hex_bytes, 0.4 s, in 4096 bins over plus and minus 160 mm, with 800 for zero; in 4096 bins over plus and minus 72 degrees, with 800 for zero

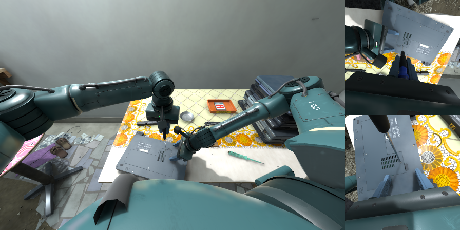R 7 533 279, -55 82 16, 26 -2 97, 66. L -33 381 295, -1 100 0, -99 -1 17, 17. Base. Head -20 45. Camera 572, 0 71 71, 100 0 0

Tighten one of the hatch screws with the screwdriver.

8008008008008008006717FE7F47DB7FC804A4AFFF800800800800800
